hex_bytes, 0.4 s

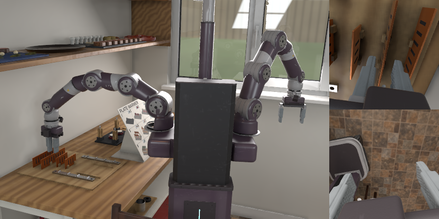R 642 481 1645, 0 100 0, 100 0 -8, 94. L -537 640 1583, -1 100 -1, -93 0 36, 26. Base. Camera 717, 1 26 97, 100 -2 0

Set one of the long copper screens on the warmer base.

8008008008008008000007FA7FA934800800800B83800800800
